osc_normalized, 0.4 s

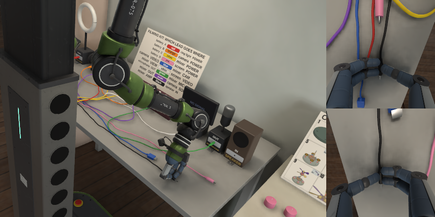R 184 -346 0, 0 -2 -100, 100 7 0, 2, tips 0 -10 128, 12 9 131, -12 9 130. L 189 406 1, 0 0 -100, -100 -1 0, 1, tips 0 9 128, 12 -10 131, -12 -9 131. Base. Camera -512 -755 742, 70 51 -50, 66 -73 18

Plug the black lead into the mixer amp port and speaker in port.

[0.003, 0.001, 0.021, 0.000, 0.000, 0.000, 1.00, 0.000, 0.000, 0.000, 0.000, 0.000, 0.000, 0.000, 0.000, 0.000, 0.003, 0.001, 0.018, 0.000, 0.000, 0.000, 1.00, 0.000, -0.019, -0.011, 0.000, 0.007, -0.006, 0.000, 0.011, -0.009, 0.000, 0.000, 0.000]
